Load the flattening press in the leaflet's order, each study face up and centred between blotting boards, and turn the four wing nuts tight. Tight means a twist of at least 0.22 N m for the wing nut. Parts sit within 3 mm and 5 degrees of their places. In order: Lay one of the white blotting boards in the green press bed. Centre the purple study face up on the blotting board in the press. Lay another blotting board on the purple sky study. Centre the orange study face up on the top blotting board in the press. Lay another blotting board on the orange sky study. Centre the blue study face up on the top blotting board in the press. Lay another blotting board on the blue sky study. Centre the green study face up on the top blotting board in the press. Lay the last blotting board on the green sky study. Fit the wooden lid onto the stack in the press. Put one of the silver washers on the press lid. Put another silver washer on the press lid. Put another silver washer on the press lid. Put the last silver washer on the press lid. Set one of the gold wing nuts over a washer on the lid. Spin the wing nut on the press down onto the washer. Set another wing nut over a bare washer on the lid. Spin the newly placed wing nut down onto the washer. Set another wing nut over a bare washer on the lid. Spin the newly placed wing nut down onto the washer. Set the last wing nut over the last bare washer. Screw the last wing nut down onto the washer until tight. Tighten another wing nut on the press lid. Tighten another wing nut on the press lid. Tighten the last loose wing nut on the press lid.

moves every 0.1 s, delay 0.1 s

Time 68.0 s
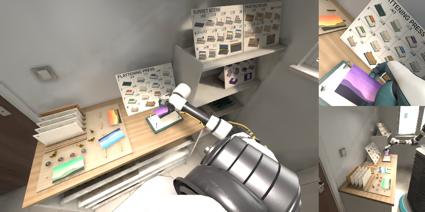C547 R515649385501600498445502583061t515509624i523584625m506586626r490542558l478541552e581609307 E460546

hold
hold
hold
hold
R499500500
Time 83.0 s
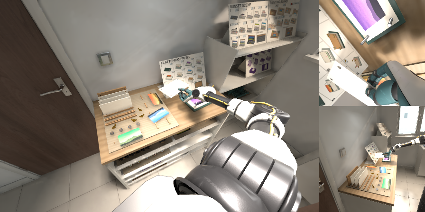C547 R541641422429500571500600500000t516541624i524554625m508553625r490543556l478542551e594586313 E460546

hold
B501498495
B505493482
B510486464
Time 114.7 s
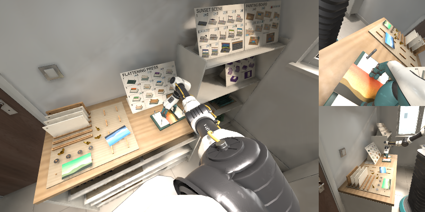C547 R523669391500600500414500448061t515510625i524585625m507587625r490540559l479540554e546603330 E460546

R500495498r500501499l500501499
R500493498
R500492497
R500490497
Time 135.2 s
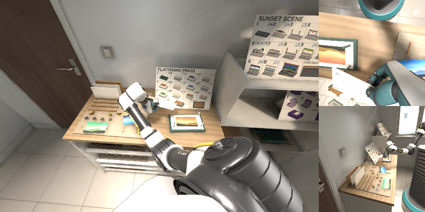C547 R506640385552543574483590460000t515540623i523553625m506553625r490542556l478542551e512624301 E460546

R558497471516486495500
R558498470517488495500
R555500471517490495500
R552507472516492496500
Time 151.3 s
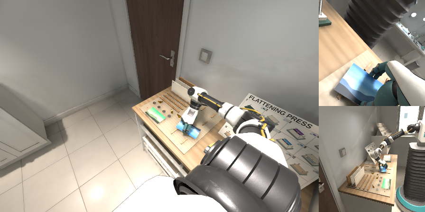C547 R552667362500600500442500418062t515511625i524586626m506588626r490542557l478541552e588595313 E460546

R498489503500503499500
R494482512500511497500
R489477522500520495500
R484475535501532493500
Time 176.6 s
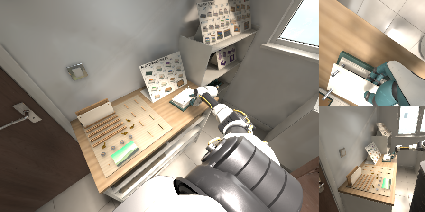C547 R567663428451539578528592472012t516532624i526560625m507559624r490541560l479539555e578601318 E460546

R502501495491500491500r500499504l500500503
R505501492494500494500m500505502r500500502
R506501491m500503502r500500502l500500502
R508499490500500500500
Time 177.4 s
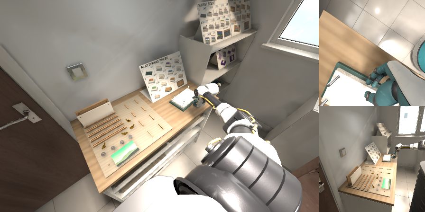C547 R572664423456551574536586463014t515533624i524561625m506564626r490540566l479539560e581599316 E460546

R504490492502500503500m500498500
R500496497
hold
hold
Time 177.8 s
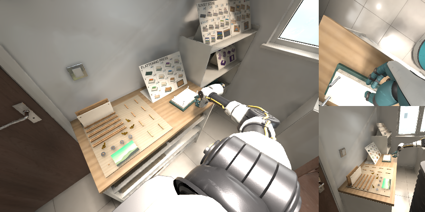C547 R575660420454546576533588466012t515533624i524560625m506561626r490540566l479539560e590591314 E460546

hold
hold
R500498498
hold
hold
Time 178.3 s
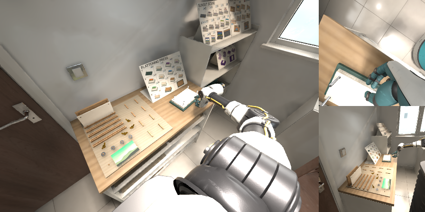C547 R575660420454546576533588466012t515533624i524560625m506560626r490540566l479539560e590592314 E460546

hold
R493496496499494497500t500489500i500510500m500511500
R486494492498488492500t500478500i500521500m500521500
R476491487497479486500t500472500i499522501m500525500
R468490482496472482500i500520500m500519500
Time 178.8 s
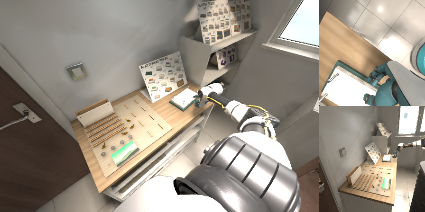C547 R572659419450549571540586468033t515523625i524571626m506571626r490540566l479539560e590591313 E460546

R464490478496466479500m500510499
R463492474497462478500i500505499
R464494472499460478500
R465497469500459479500
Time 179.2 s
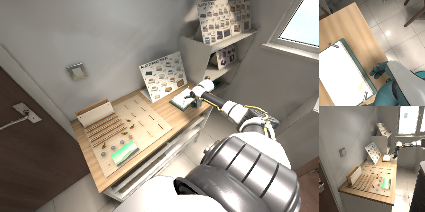C547 R558657409441568543572569490072t515503625i524590626m506590625r490540566l479539560e590592313 E460546

R465499467502459481500
R465501465504458483500
R464502465506458484500
R464503465508458486500
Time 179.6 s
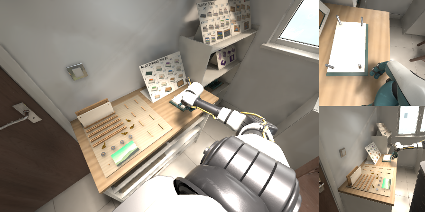C547 R545657395447584511580546538072t515503625i524590625m506590625r490540566l479539560e590597309 E460546

R463502465509457487500
R464502465509457487500
R464502466510457488500
R464503465510457488500
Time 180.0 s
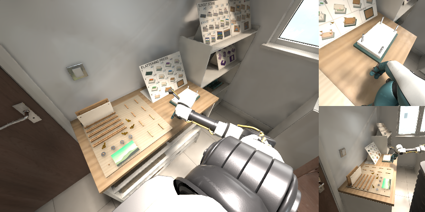C547 R531659381464593494550525583072t515503625i524590625m506590625r490540566l479539560e589607300 E460546

R464503465510458488500
R464504463510458488500
R466503465510461488500
R470502468509465489500
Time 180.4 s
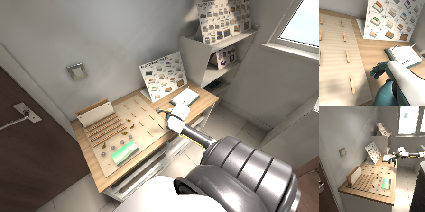C547 R519661368483598492503509600072t515503625i524590625m506590625r490540566l479539560e581620287 E460546

R477501476507473492500
R484501484504482495500
R492500492502491498500
hold
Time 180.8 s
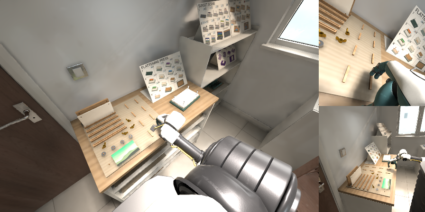C547 R509662357500600500458500591072t515503625i524590625m506590625r490540566l479539560e571629276 E460546

hold
hold
hold
hold
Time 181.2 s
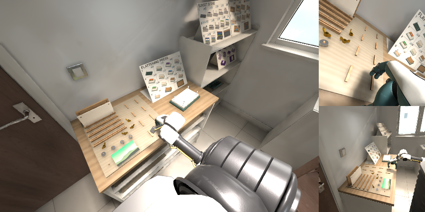C547 R508662356500600500456500590072t515503625i524590625m506590625r490540566l479539560e571629275 E460546

R498500500
hold
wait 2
B499503505
R499499500 B495512518
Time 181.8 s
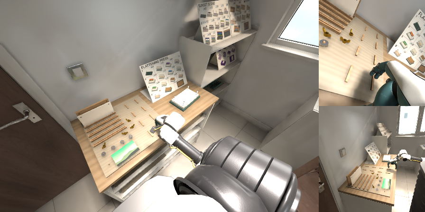C547 R508662356500600500456500590072t515503625i524590625m506590625r490540566l479539560e571629275 E460546

B490524536
B486534551
B483540560
B482542562
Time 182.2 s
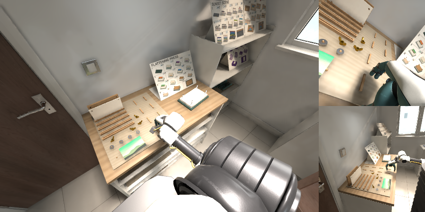C547 R507663355499600500456500590072t515503625i524590625m506590625r490540566l479539560e568629273 E460546

B484539557
B488530546
B493517527
hold
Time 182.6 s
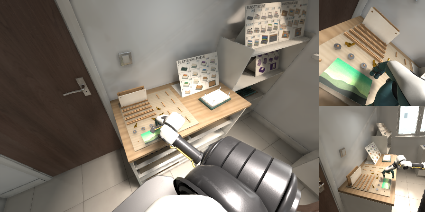C546 R509662357500600501456500590072t515503625i524590625m506590625r490540566l479539560e573629277 E460546

hold
hold
hold
hold
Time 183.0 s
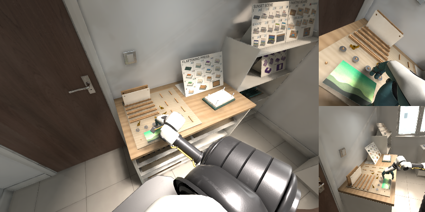C547 R508663356500600500456500590072t515503625i524590625m506590625r490540566l479539560e571629275 E460546

hold
R498498499
hold
hold
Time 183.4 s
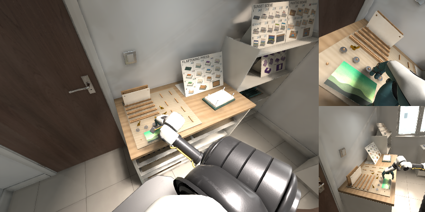C547 R508662356500600500456500590072t515503625i524590625m506590625r490540566l479539560e571629275 E460546

R493503499
R485508498
R480513498
R481516498
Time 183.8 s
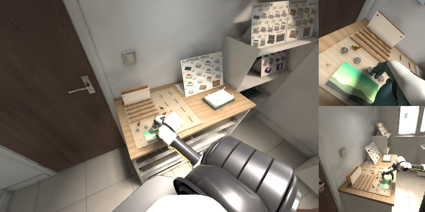C547 R506663356500600500456500590072t515503625i524590625m506590625r490540566l479539560e565631273 E460546

R487515499
R495512499
R499508500
R500505499
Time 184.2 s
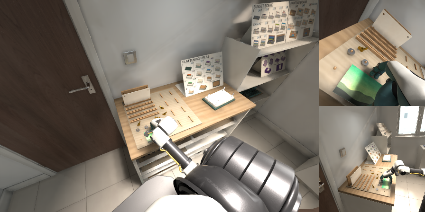C547 R501670356500600500456500590072t515503625i524590625m506590625r490540566l479539560e557635269 E460546

hold
R499501499
hold
Rt500504500i500499500
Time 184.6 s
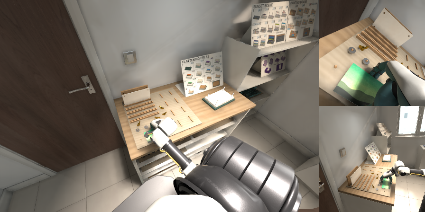C547 R500672356500600500456500590073t515503625i524591625m506591625r490540566l479539560e556635269 E460546

hold
Rt500505500
hold
Rt500505500
Rt500501500i500498500
Rt500505500i500496500m500497500r500500499l500500499
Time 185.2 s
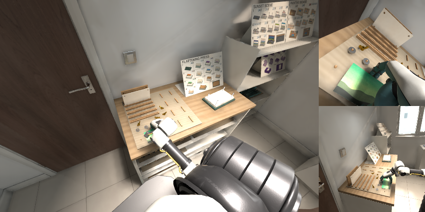C547 R500672356500600500456500590071t515505624i524591625m506591625r490540566l479539560e556635269 E460546

Rt501507500i500495500m500496500r500500497l501500497
hold
R500500499t500507500i500494501m500495500r500500497l501500497
R500499499r500500497
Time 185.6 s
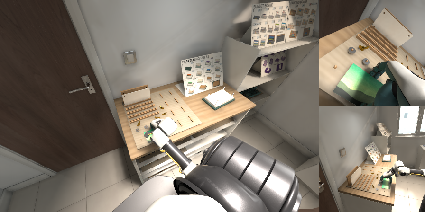C547 R500672356500600500456499590066t515508624i524589625m506590625r490540564l479539557e556635269 E460546

Rr500500497l500500498
R499499499r500500497l500500498
R499499500
R499498500r500501498l500501498
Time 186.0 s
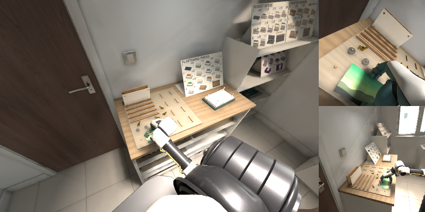C547 R500671356500600500456500590062t515509624i524585626m506587625r490540560l479539554e557635269 E460546

R499497500
R499496500
R499494500r499501499l500501499
R499491500
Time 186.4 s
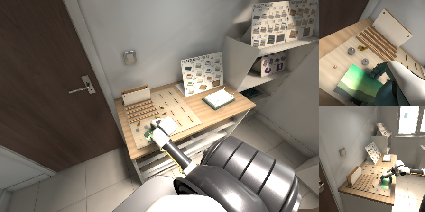C547 R500671355500600500456500590061t515510624i524585626m506587625r490541558l479540553e557635269 E460546

R499490499
R499491499
hold
hold
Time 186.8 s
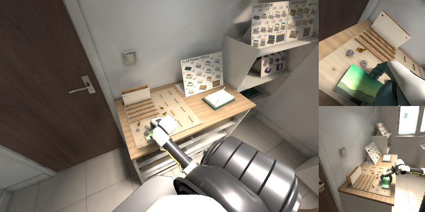C547 R500667355500600500456500590061t515510624i524585626m506588625r490542557l478541552e557635270 E460546

hold
R499495501
R500490503
R505485513500498499500
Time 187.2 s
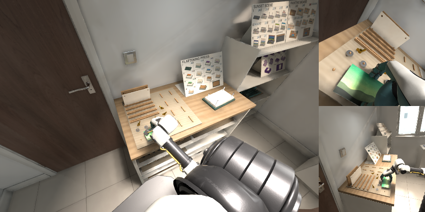C547 R501666356500600500456500590061t515510624i524585626m506588625r490542557l478541552e557635270 E460546

R511483525500495498500
R518484541499493498500
R523486553499491498500
R527487559498490498500
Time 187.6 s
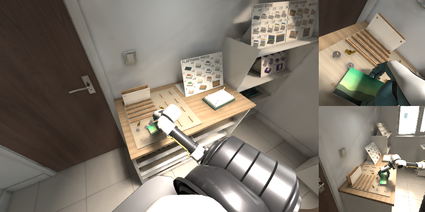C547 R506660368502600499449502586060t515511624i524584626m506588625r490542557l478541552e566629284 E460546

R528487560498490498500r500501500
R529486560499490499500
R529486559500491501500
R529486556501492502500
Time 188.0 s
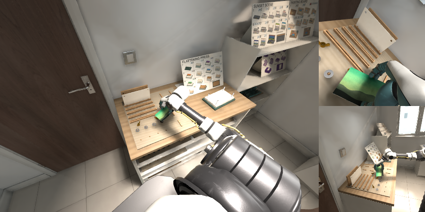C547 R518656393505600497437505578060t515511624i524584626m506588625r490542557l478541552e575614306 E460546

R528488551502492503500
R522490539502494503500
R515493526502496502500
R507495511502498501500
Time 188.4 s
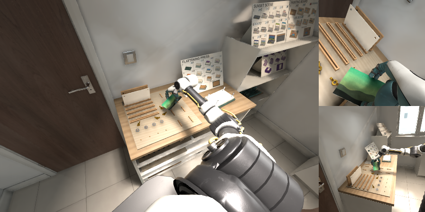C547 R529652412500600498430501571060t515511624i524584626m506588625r490542558l478541552e571605319 E460546

hold
hold
hold
R499499499
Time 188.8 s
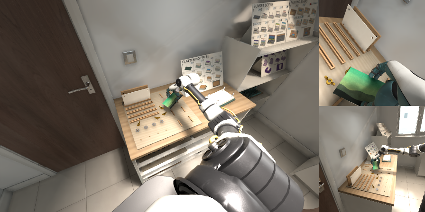C547 R530651414500600500429500570060t515511624i524584626m506588625r490542558l478541552e570604321 E460546

hold
B500498499
B500493496
B501486491
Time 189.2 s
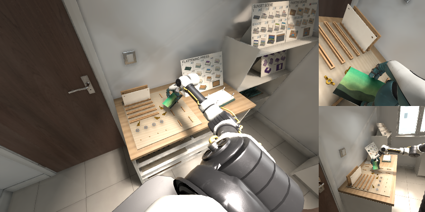C547 R530651414500600500429500571060t515511624i524584626m506588625r490542558l478541552e570604321 E460546

B501478487
B501471482
B501464478
B502459475
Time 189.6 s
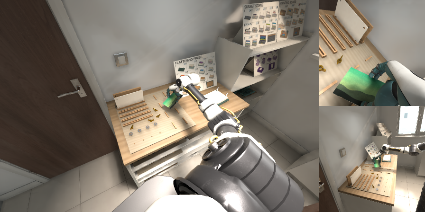C547 R531652414500600500429500571060t515511624i524584626m506588625r490542558l478541552e568604321 E460546

B502454473
B501451471
B501450470
B501449469
